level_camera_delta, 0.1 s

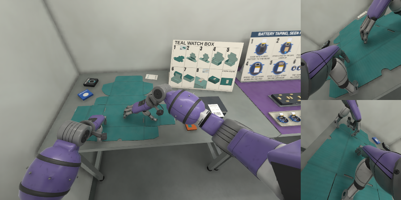R -53 548 386, 1 100 0, -99 1 13, 96, tips 16 -36 107, 21 130 107, 6 127 111, -13 131 104. L -227 536 311, -1 100 6, 4 6 -100, 42, tips 15 -9 118, 14 -88 120, 6 -44 74, -10 -40 66. Base. Head -17 46. Camera 1407, 0 72 70, 100 0 0

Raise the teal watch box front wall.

R506491502499511499500t499499499i500500500m498503498r500500500 L487496510499500500520t501518506i501488505m500500501r500500500 B500500500
